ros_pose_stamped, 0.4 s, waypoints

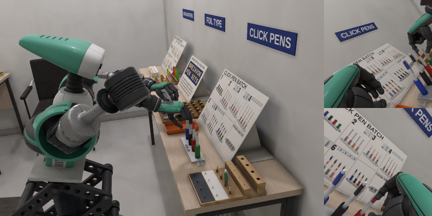R 510 -58 940, 41 -8 -91, 89 -15 42, 15, tips 15 25 124, 15 67 125, 7 44 74, -10 41 66, -21 39 60. L 503 195 939, 44 -52 -74, -56 48 -67, 8, tips 15 -35 125, 21 -58 125, 4 -59 126, -12 -59 122, -28 -61 110. Base. Camera 301 -1034 1446, 11 91 -40, 98 -16 -8
right_pose: {position: {x: 0.5097, y: -0.0585, z: 0.9399}, orientation: {x: 0.747, y: 0.629, z: 0.137, w: 0.167}}
right_gripper: {position: 0.0153}
right_thumb: {thumb_x: 0.0150, thumb_y: 0.0253, thumb_z: 0.1243}
right_index: {index_x: 0.0151, index_y: 0.0675, index_z: 0.1251}
right_middle: {middle_x: 0.0065, middle_y: 0.0436, middle_z: 0.0741}
right_ring: {ring_x: -0.0098, ring_y: 0.0405, ring_z: 0.0662}
right_little: {little_x: -0.0210, little_y: 0.0388, little_z: 0.0600}
left_pose: {position: {x: 0.5027, y: 0.1953, z: 0.9388}, orientation: {x: -0.370, y: 0.855, z: -0.348, w: 0.106}}
left_gripper: {position: 0.0083}
left_thumb: {thumb_x: 0.0154, thumb_y: -0.0352, thumb_z: 0.1246}
left_index: {index_x: 0.0210, index_y: -0.0585, index_z: 0.1253}
left_middle: {middle_x: 0.0041, middle_y: -0.0586, middle_z: 0.1255}
left_ring: {ring_x: -0.0125, ring_y: -0.0591, ring_z: 0.1218}
left_little: {little_x: -0.0276, little_y: -0.0609, little_z: 0.1095}
base: {forward: 0.0000, left: 0.0000, turn_left: 0.000}

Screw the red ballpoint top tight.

right_pose: {position: {x: 0.5244, y: -0.0601, z: 0.9391}, orientation: {x: 0.747, y: 0.629, z: 0.137, w: 0.167}}
right_gripper: {position: 0.0151}
right_thumb: {thumb_x: 0.0151, thumb_y: 0.0247, thumb_z: 0.1242}
right_index: {index_x: 0.0150, index_y: 0.0678, index_z: 0.1255}
right_middle: {middle_x: 0.0065, middle_y: 0.0436, middle_z: 0.0742}
right_ring: {ring_x: -0.0098, ring_y: 0.0406, ring_z: 0.0654}
right_little: {little_x: -0.0208, little_y: 0.0387, little_z: 0.0600}
left_pose: {position: {x: 0.5026, y: 0.1951, z: 0.9392}, orientation: {x: -0.370, y: 0.855, z: -0.348, w: 0.106}}
left_thumb: {thumb_x: 0.0153, thumb_y: -0.0348, thumb_z: 0.1246}
left_index: {index_x: 0.0210, index_y: -0.0580, index_z: 0.1259}
left_middle: {middle_x: 0.0041, middle_y: -0.0589, middle_z: 0.1255}
left_ring: {ring_x: -0.0125, ring_y: -0.0590, ring_z: 0.1218}
